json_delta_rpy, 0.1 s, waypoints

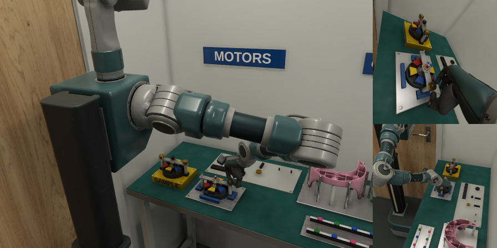R 373 -218 56, 0 1 -100, 68 73 0, 11, tips 17 28 106, 18 65 108, 7 44 74, -10 41 66, -21 40 59. Base. Camera -541 -541 737, 80 44 -41, 46 -89 -7

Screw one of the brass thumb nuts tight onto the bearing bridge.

{"arm": {"position": {"x": -6.7, "y": 5.9, "z": 0.9}, "rotation": {"roll": -0.4, "pitch": -0.1, "yaw": 0.1}, "grip": 0.15, "thumb": {"thumb_x": 0.0, "thumb_y": -2.0, "thumb_z": 0.0}, "index": {"index_x": 0.0, "index_y": 1.8, "index_z": -0.1}, "middle": {"middle_x": 0.0, "middle_y": 0.0, "middle_z": -0.8}, "ring": {"ring_x": 0.0, "ring_y": 0.0, "ring_z": -0.8}, "little": {"little_x": -0.5, "little_y": 0.0, "little_z": -0.9}}, "base": {"forward": 0.1, "left": -0.1, "turn_left": 0.0}}
